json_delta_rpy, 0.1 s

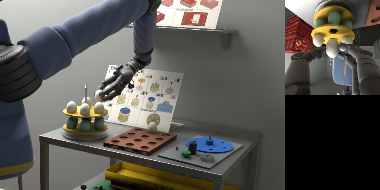R 622 227 981, -81 2 -58, -2 -100 -1, 37, tips 0 -32 177, 15 29 178, -15 27 178. Base. Camera -305 -1405 1358, 56 80 -20, 82 -57 4

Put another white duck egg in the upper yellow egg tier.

{"arm": {"position": {"x": 0.3, "y": 0.8, "z": -9.9}, "rotation": {"roll": 0.6, "pitch": 0.9, "yaw": 0.1}, "grip": 0.15}}
